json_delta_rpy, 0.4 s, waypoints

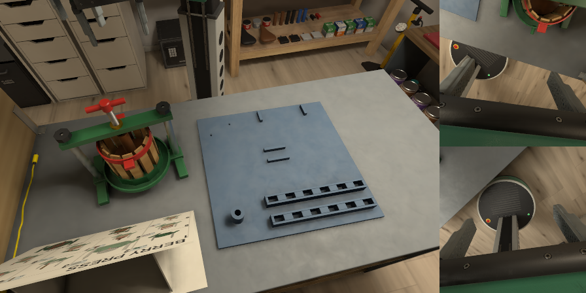R 402 -136 330, 0 0 -100, 0 -100 0, 110. L 494 50 369, -1 0 -100, 62 -79 0, 104. Base. Camera 922 426 684, -53 -18 -83, -30 95 -2

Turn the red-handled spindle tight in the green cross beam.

{"done": true}
